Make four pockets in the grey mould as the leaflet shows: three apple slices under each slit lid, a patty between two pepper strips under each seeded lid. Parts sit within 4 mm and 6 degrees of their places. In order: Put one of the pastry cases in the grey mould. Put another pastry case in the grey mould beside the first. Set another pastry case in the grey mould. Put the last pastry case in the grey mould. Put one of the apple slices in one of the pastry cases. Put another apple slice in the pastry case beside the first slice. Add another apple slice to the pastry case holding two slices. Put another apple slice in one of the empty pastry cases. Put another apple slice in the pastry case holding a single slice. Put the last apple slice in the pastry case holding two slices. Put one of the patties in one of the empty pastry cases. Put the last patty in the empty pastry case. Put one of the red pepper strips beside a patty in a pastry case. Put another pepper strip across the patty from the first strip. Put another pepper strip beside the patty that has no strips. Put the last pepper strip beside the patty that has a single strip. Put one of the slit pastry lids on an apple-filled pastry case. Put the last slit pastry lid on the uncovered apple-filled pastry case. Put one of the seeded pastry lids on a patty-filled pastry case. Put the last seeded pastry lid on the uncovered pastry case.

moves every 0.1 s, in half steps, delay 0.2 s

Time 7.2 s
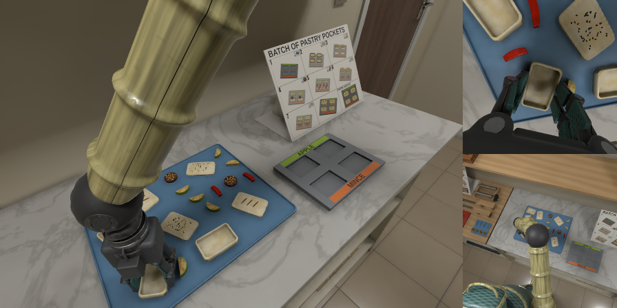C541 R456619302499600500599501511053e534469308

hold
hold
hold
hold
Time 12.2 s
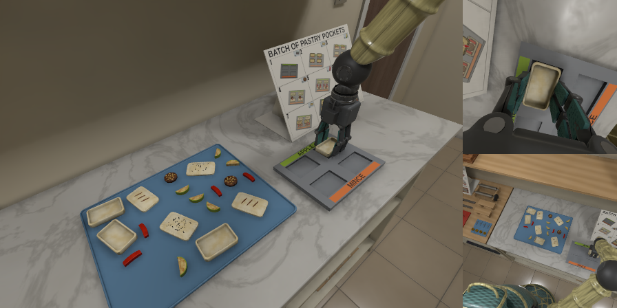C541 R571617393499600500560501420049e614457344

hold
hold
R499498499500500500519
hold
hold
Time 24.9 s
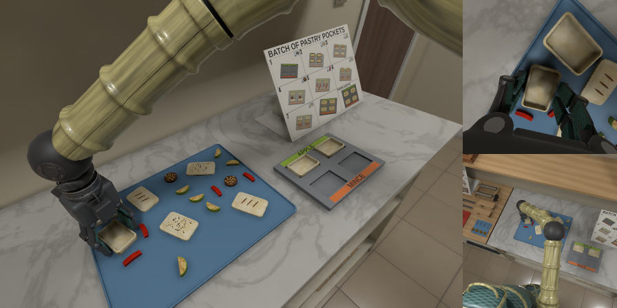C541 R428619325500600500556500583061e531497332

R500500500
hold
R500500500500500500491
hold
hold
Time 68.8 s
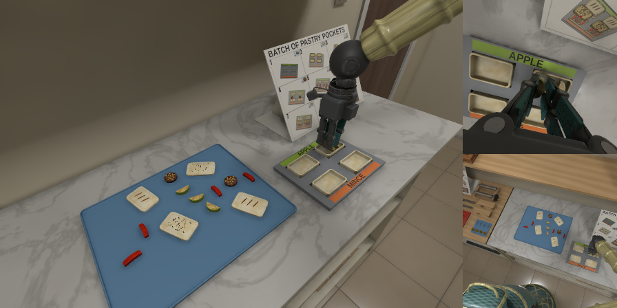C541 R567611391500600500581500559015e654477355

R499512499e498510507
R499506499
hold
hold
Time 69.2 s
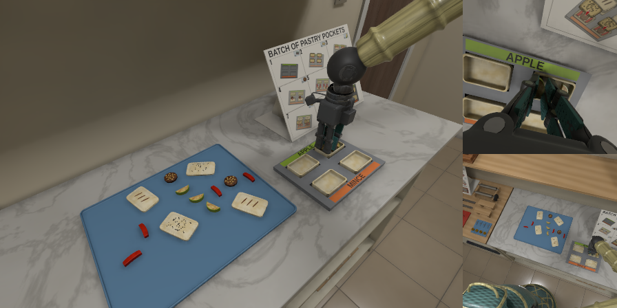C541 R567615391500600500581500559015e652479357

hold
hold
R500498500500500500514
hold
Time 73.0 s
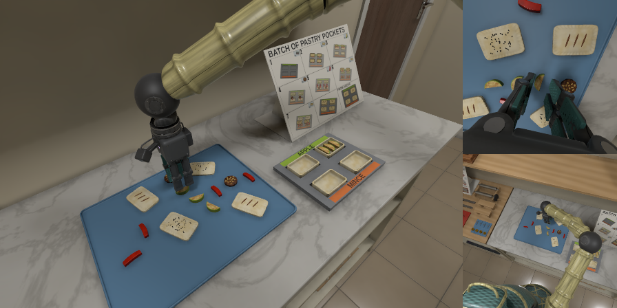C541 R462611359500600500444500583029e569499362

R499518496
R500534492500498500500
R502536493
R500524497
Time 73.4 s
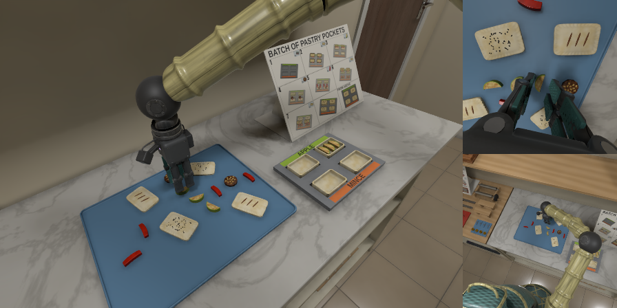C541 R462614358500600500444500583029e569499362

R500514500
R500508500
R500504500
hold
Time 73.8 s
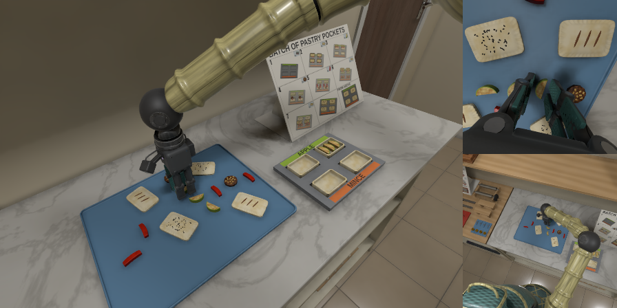C541 R462619358500600500443500582029e567502362

hold
R500500500500500500485
hold
hold
hold
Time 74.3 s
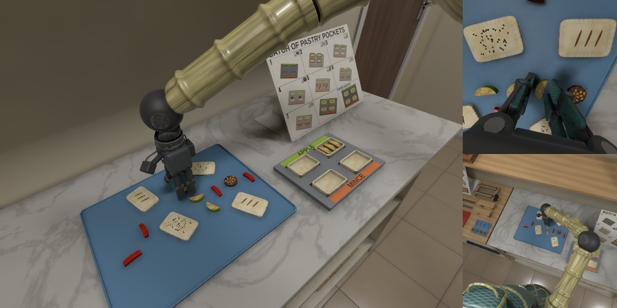C541 R462619358500600500443500582029e567502362

R500496500
R500478500
R504458499500498500500e516482499
R522448504500488500500e536478507
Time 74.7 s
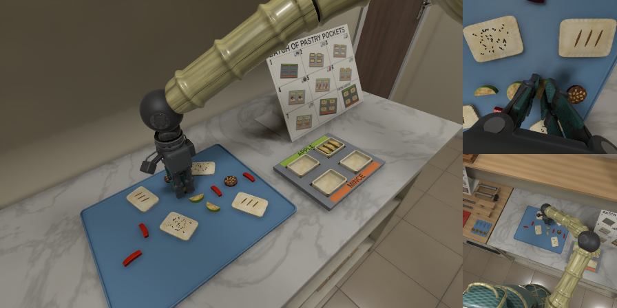C541 R462619358500600500443500582015e567502362

R546454509500474500500e556478514
R574466519500460500500e580482522
R594480523501450499500e596492529
R604490525501446499500e606500530
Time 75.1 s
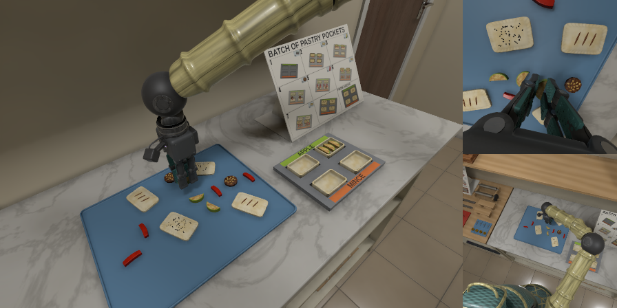C541 R467610359500600500436500576015e575497363

R606498525500446500500e609506528
R606500525499448499500e608508524
R605500526500446497500e607512519
R605500526500446497500e608514515
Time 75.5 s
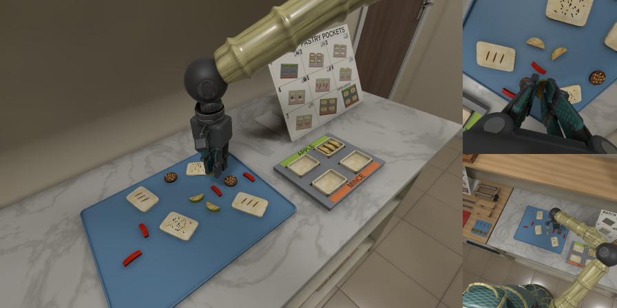C541 R489607364499600501411499546015e597496369

R606502525499448499500e611516510
R605500526500448500500e612518504
R605500526501446499500e613522500
R606500525500446497500e612524495
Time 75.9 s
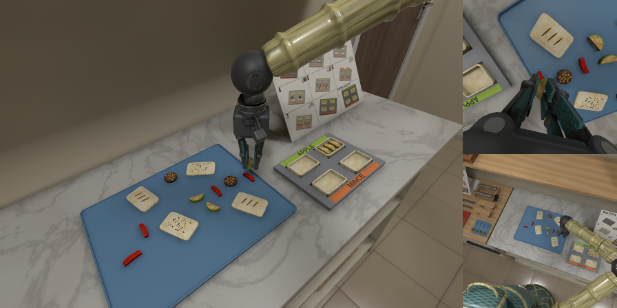C541 R512607370499600500400499508015e622499373

R605502523500446497500e612526490
R601504525501446499500e605528485
R594510523501450499500e596532483
R573516518500462497500
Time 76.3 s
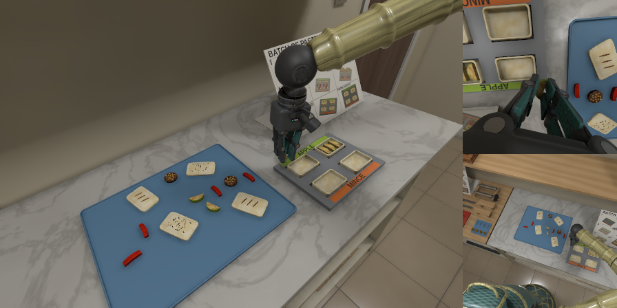C541 R535607375499600500405499468015e647505372

R548520511500476497500
R520512507499488499500
R504504502
hold
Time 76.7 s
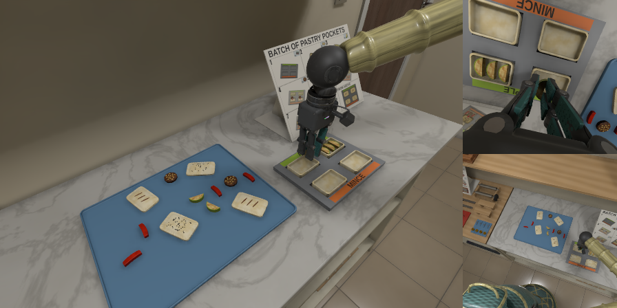C541 R551610379500600500419500442015e663510369

hold
hold
hold
R499498499
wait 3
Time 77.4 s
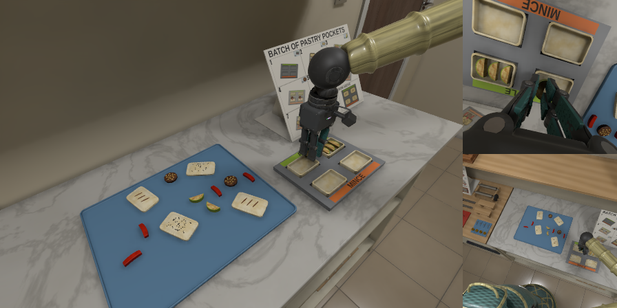C541 R551611379500600500420500440015e664511369

R497510497
R497522497
R499522499
R500514500
hold
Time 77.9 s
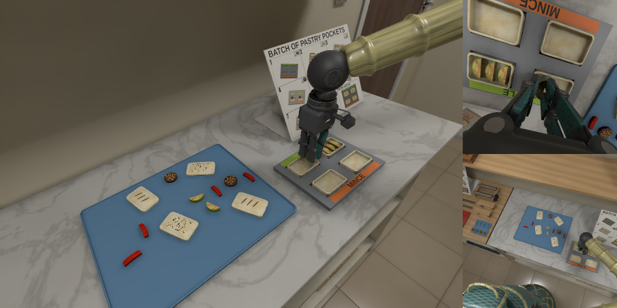C541 R551613379500600500420500440015e663511369

R499502499
hold
hold
R500498500500500500514
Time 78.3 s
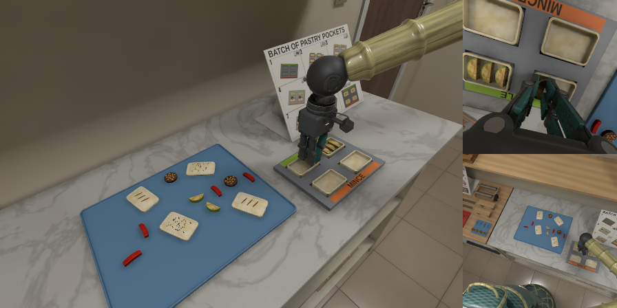C541 R551615379500600500420500440015e662512369

hold
hold
R499500499
hold
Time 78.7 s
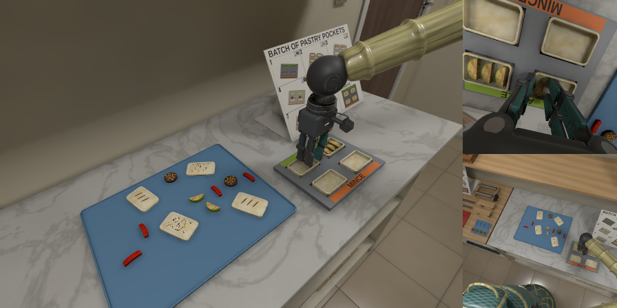C541 R551615379500600500420500440029e662512369

R499488499
R499472499e507496496
R482468492500510500500e492488500
R458474484500526500500e460478507
R429482475501542499500e430470512
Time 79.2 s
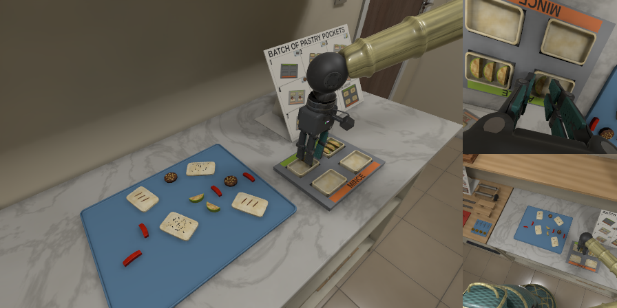C541 R551612379500600500420500440029e663511369

R412488469500554500500e407468514
R405494464500560500500e399468514
R405498464500562500500e396470511
R407500466500562500500e396474505
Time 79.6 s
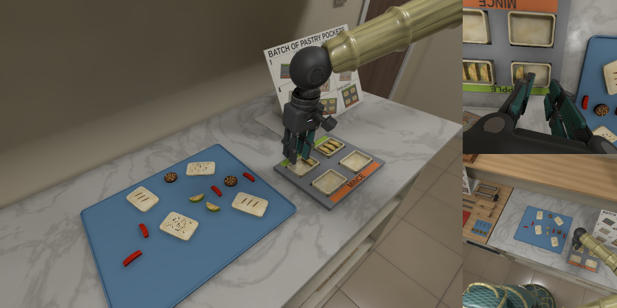C541 R538608375500600500406500466029e649505371

R405500467499562501500e398476501
R404498466500560503500e398476495
R405500464500560503500e397480491
R407500466500562500500e399482487
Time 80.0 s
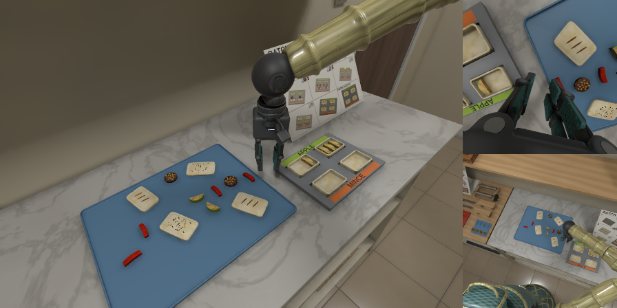C541 R517608367501600500401501512029e626499372

R407498466500562500500e399484484
R405498464500562503500e400484480
R405500467500560503500e401486474
R408502467500560500500e402488470
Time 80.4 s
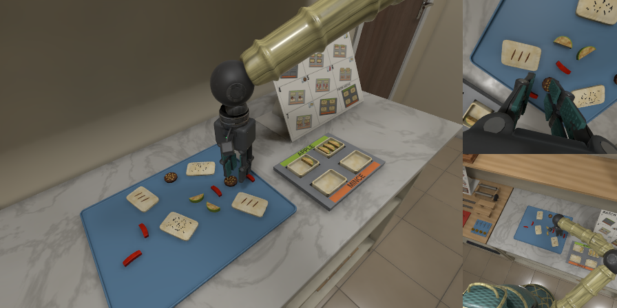C541 R497608360501600500416501555029e603495370

R412506469500562500500e407492469
R428512474500550503500e425498474
R450516481500532503500e446504482
R475512490501516501500e471506492
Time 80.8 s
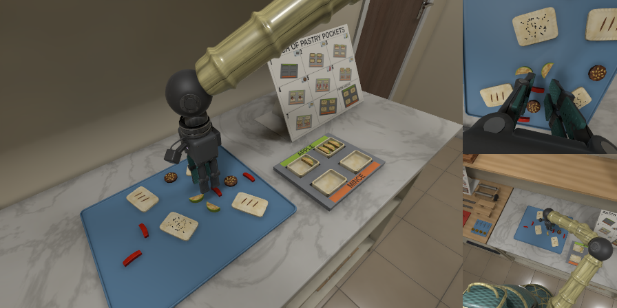C541 R477609353501600500450500586029e582493364

R490504498501506501500e490502498
hold
hold
hold
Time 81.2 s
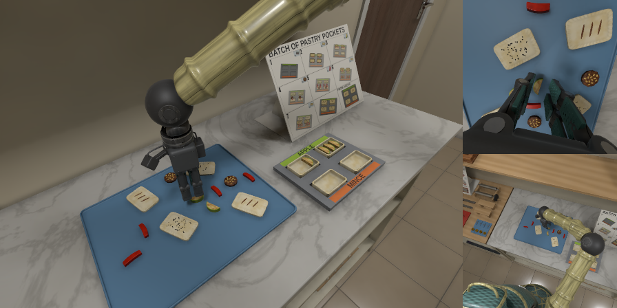C541 R470611350500600501464500593029e574494361

hold
R503500500
hold
hold
hold
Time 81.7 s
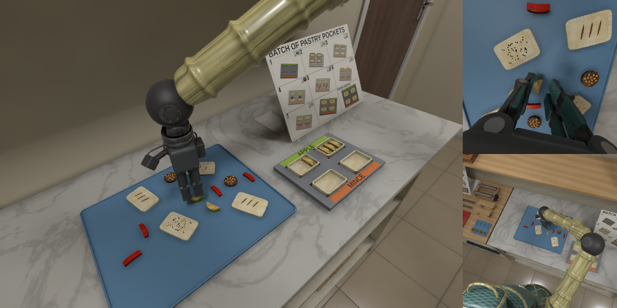C541 R470611350500600501464499593029e574493361

R500518497500502500495
R502536496
R502536496
R501524499
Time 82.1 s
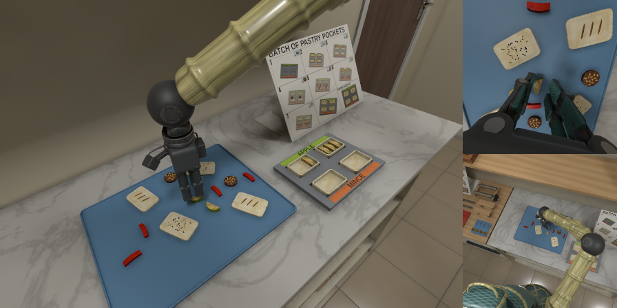C541 R470613350500600501464499593029e574494361

R500514500
R501508501
R507504502
R514502503
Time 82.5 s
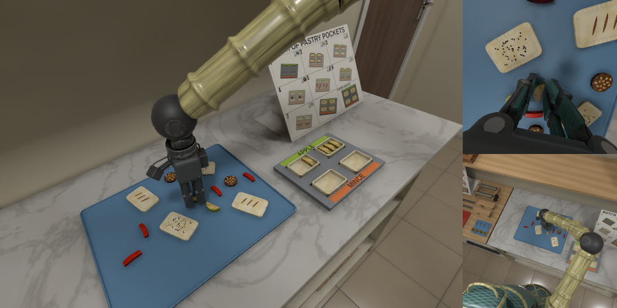C541 R470619350500600500465499594024e572496361

hold
hold
hold
hold
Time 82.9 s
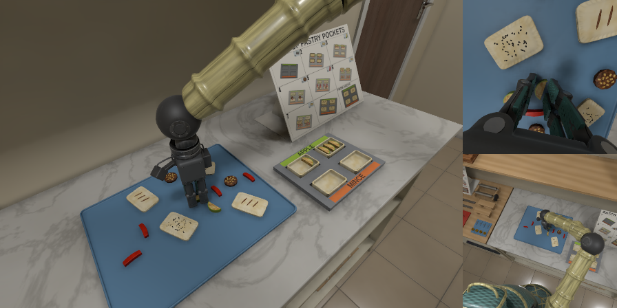C541 R472619351500600501465499594024e573496362

hold
R500500500500500500490
R500500500
hold
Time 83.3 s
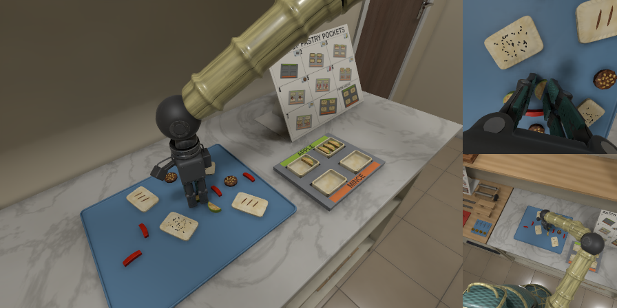C541 R472619351500600500465499594024e573496362

hold
R500488500
R500468500e514490501
R513452502500490500500
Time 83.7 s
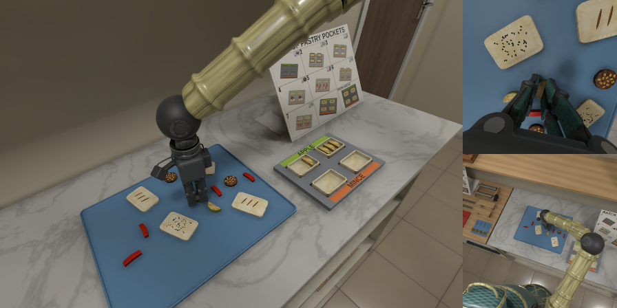C541 R472619351500600500465499594015e573496362

R532450509500474500500
R559460520500456500500
R582474528499440499500e595504530
R598486533499432499500e609514533
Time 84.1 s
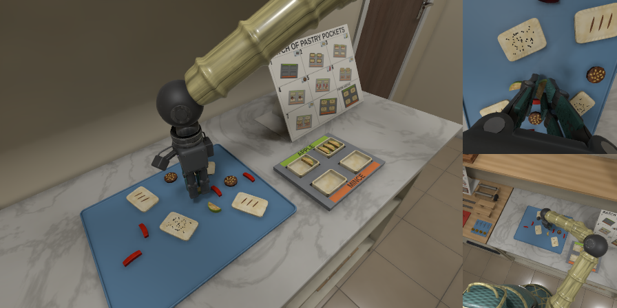C541 R475611351500600501456499590015e579492363

R602494535500430500500e612518531
R600498533501430499500e611520526
R599500532501430499500e610522519
R600502533500428497500e611524515
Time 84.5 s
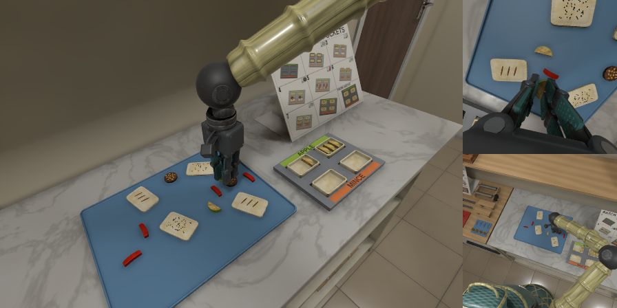C541 R495607358499600500420499559015e602494369

R603500533500428497500e611526510
R602500532501430499500e612526504
R600500533500430500500e611528497
R598502533500430497500e608530494
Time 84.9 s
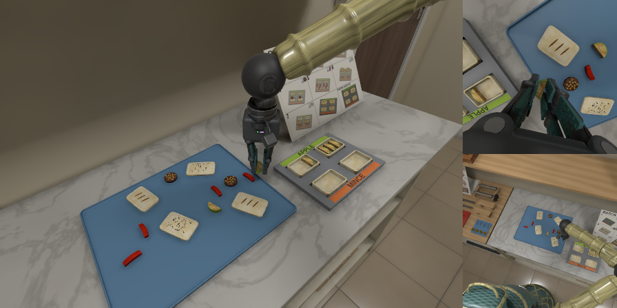C541 R517607366500600500400500510015e627499372

R595508533500430497500e602534491
R581514526501440499500e587530489
R557520518501458499500e557526491
R531516510500476497500
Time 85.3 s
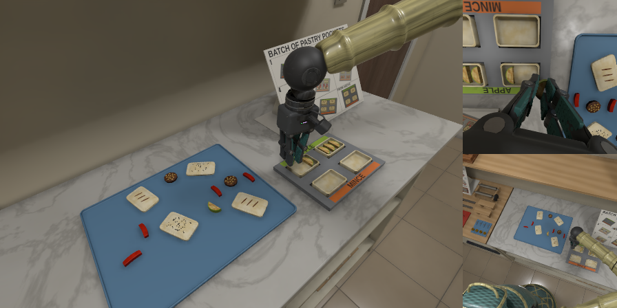C541 R538608373500600500409500458015e651506371

R511508503
hold
R500500497500500500500
hold
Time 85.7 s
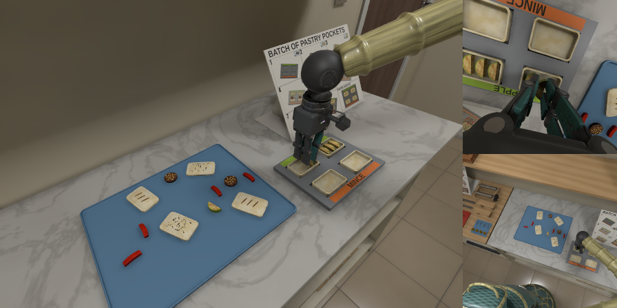C541 R547611375500600500420500440015e659510370

hold
hold
hold
R497498500
hold
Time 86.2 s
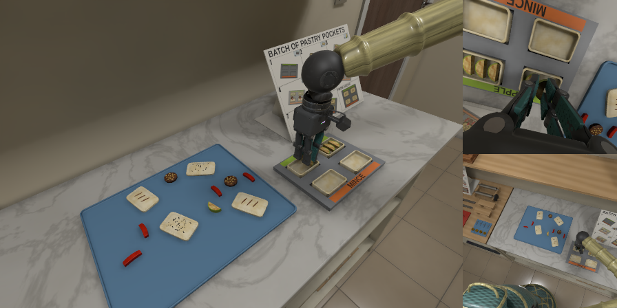C541 R547611375500600500420500440015e659510370

R499500499
hold
hold
R499510499
R499522499
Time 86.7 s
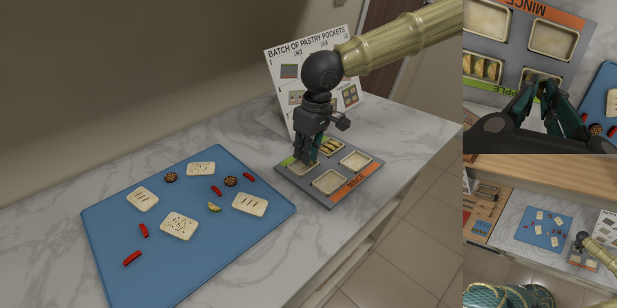C541 R547611375500600500420500440015e659510370

R500522500
R500514500
hold
hold
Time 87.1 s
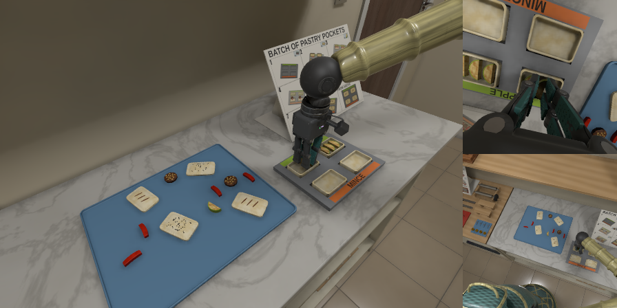C541 R547615375500600500420500440015e658511371

hold
R499500499500500500514
hold
hold
